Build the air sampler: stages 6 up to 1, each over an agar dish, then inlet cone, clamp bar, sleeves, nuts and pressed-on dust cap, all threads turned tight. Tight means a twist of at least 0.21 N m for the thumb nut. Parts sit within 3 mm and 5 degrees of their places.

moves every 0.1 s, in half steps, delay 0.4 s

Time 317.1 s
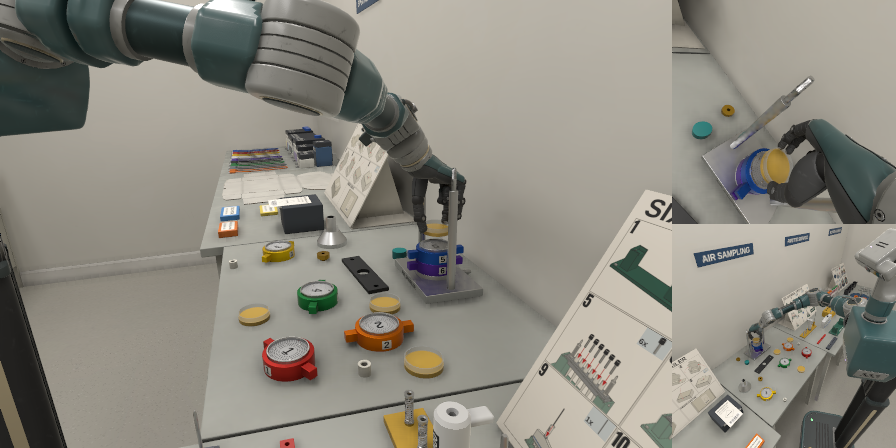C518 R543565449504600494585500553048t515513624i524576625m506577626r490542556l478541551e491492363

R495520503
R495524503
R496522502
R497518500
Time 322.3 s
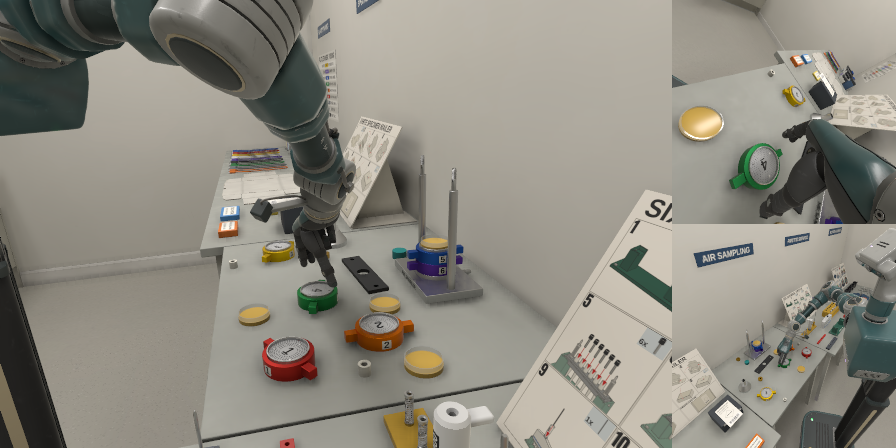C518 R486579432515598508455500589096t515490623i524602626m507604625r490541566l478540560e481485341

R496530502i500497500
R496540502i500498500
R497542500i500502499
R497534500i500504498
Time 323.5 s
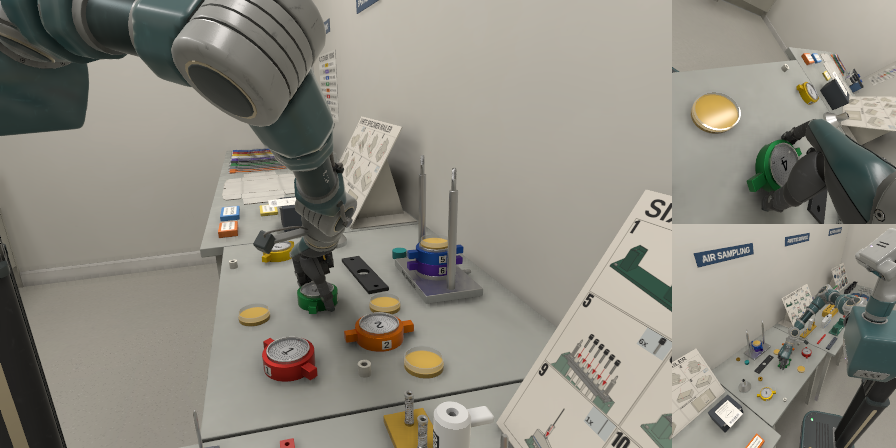C518 R485591431515599508453500588086t515497625i523598627m506598625r490541566l479540559e483490346

Rt500510500i500506498m500488500
Rt500501500i500506499m500499500
Rt500506501i500501501m500498500r500500499l500500499
Rt500514500i500492501m500495499r500500497l500500497
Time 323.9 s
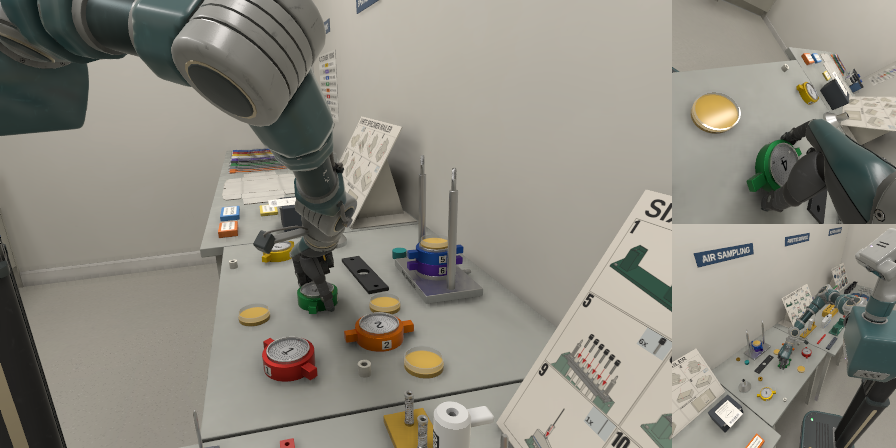C518 R485591431515599508453500588082t515498625i523594628m506596625r490541566l479540560e483490345

Rt500519499i500490501m500491499
Rt500517499r500500497
Rt500517499i500493500m500486498r500500497l501500498
Rl501501498
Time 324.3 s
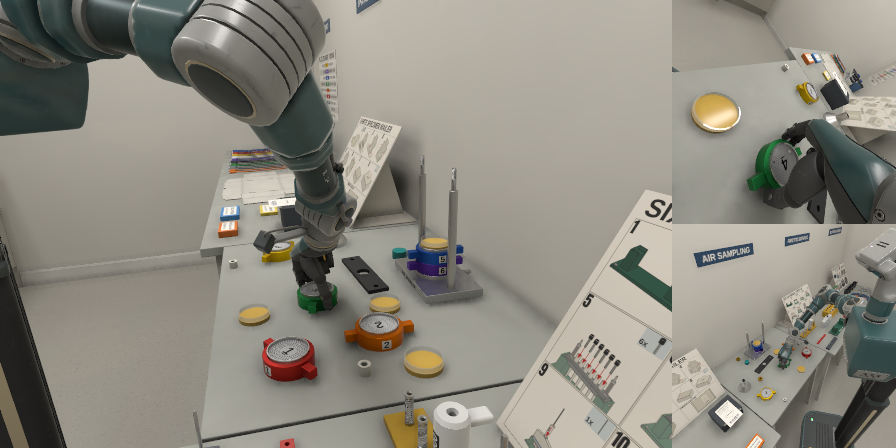C518 R485591431515599508453500588075t515503625i523597626m506590626r490541566l479540559e483490345

Rm500486498r500500497l501501498
Rt500518498i499494500r500500497l500500498
hold
Rr500501497l500500498
hold
R497494500
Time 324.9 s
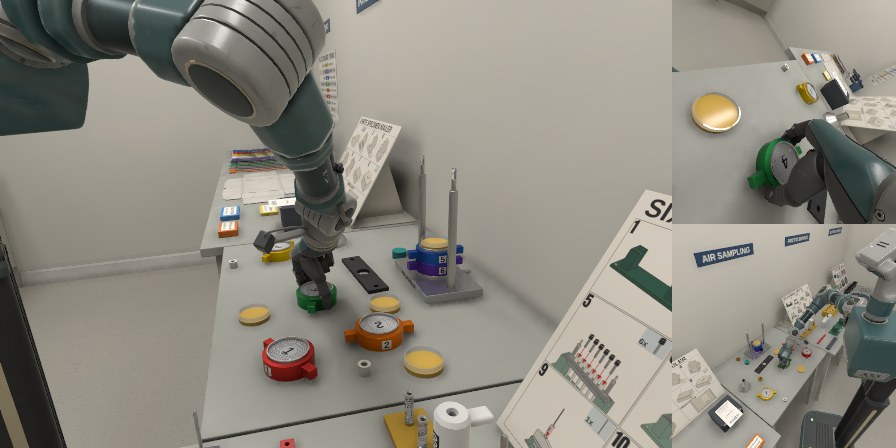C518 R485591431515599508453500588068t516507625i524591626m506590625r490541560l479540555e483490345

R497476500m500487499r499501499l500501499
R504454501500504497500
R530434499498518499500
R556422496500534500500r500502499l500501499
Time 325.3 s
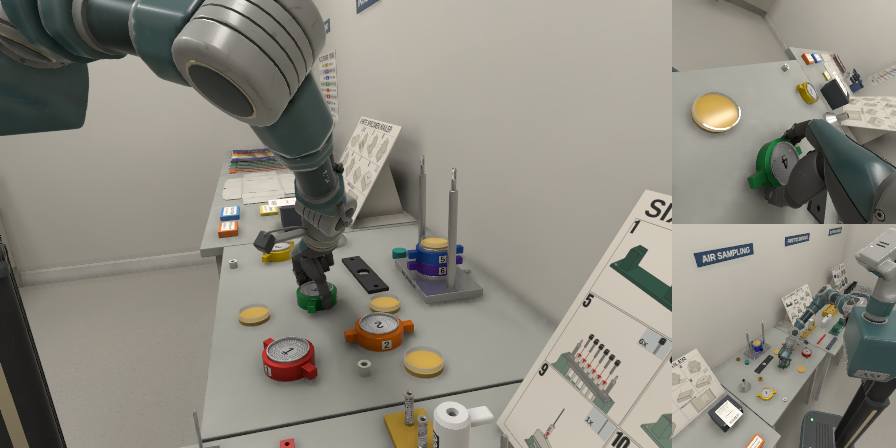C518 R485591431515599508453500588068t516507625i524591626m506590625r490541557l479540552e483490346

R582432495500546500500
R594452492500554500500
R600464495500558500500
R596466497501560498500
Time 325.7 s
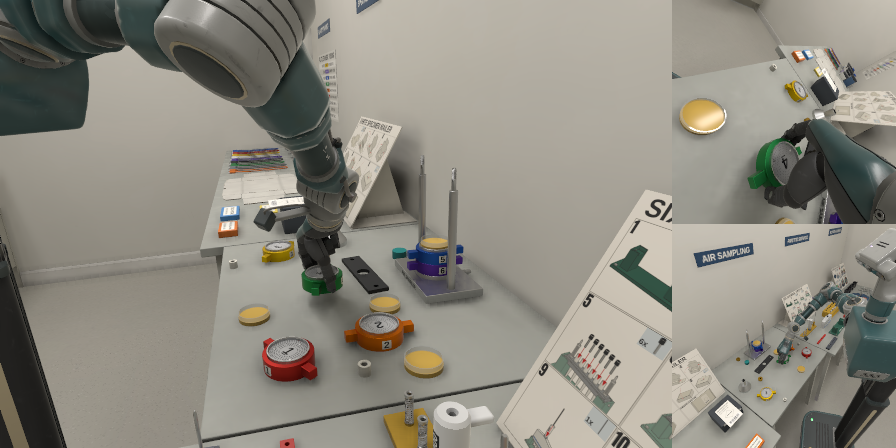C518 R490580431516598506461500592068t516507625i524591626m506590625r490542556l478541552e481486342

R583468506501560498500
R565472517500558500500e517502523
R542478534500558500500
R523482552498558499500
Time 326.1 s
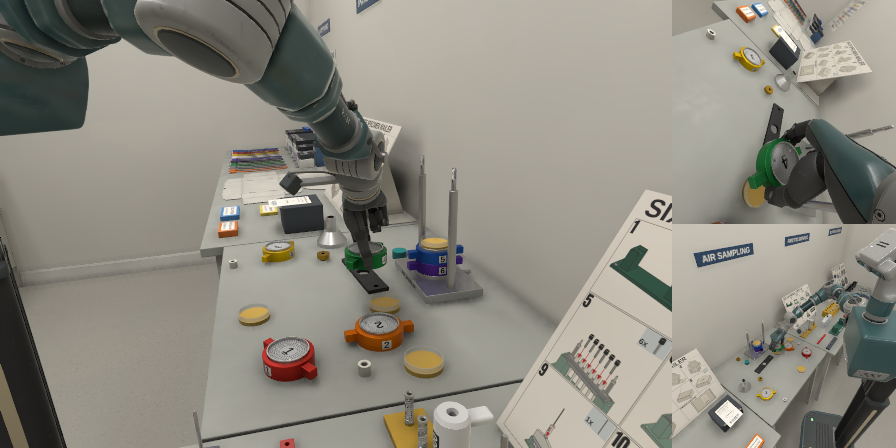C518 R511570429517599500500500600068t516507624i523591626m506590625r490543556l478542551e479482339

R527486566500556497500
R544490571501552498500
R560494556500534500500t499518499
R570496535500516500500
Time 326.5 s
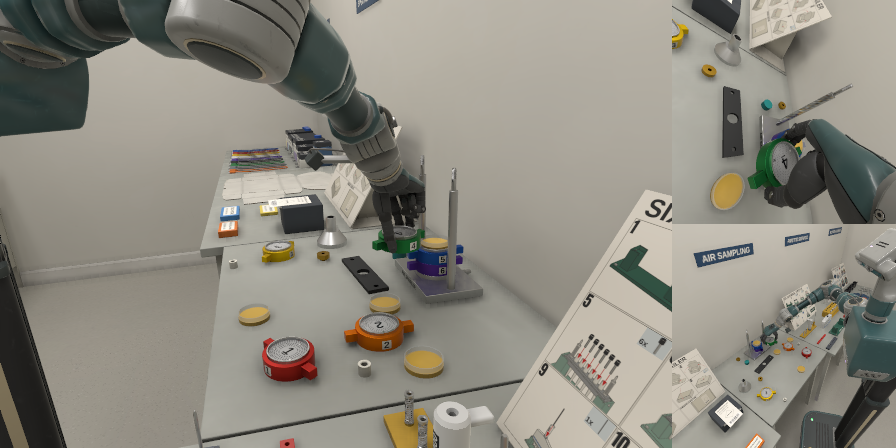C518 R524565434515599492542501591068t516507624i523591626m506590625r490543556l478542551e482482343

R559496517
R537496509e512496526
R516496506
hold
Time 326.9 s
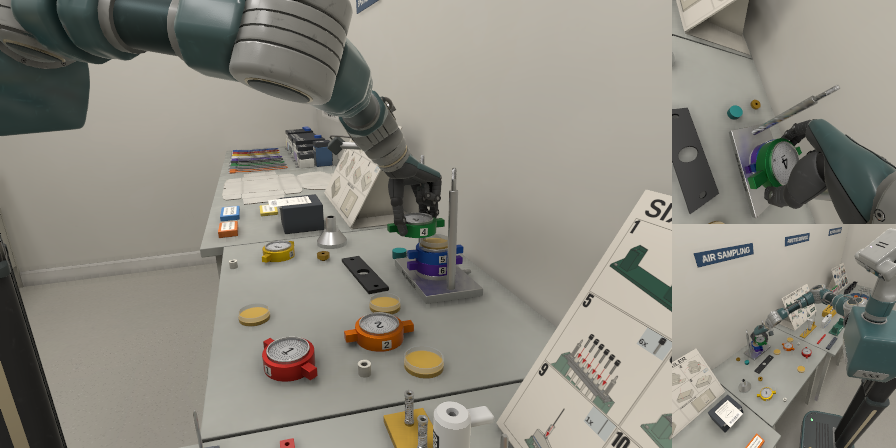C518 R535564447512598488567501574068t516507625i523591626m506590625r490543556l478542551e490488357

hold
hold
R496512499
R494526498500502500500
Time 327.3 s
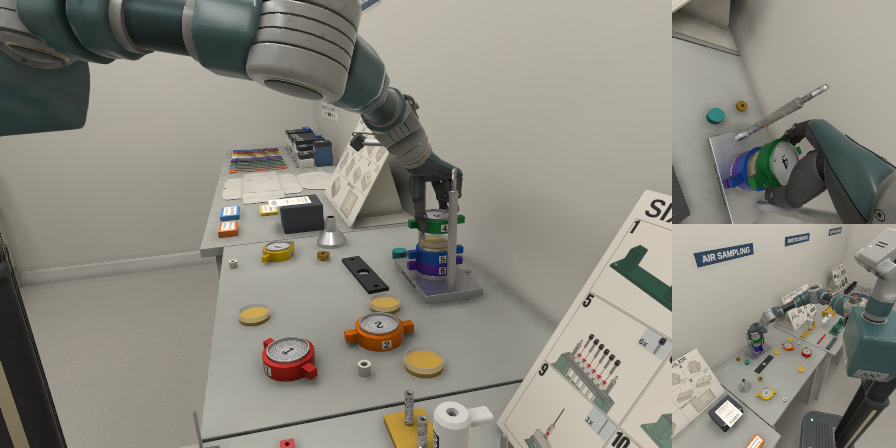C518 R543564449513598488568500573068t515507625i523591626m506590625r490543556l478542551e492488363

R494532498
R497528500
R497524500
R497518500
R497512500
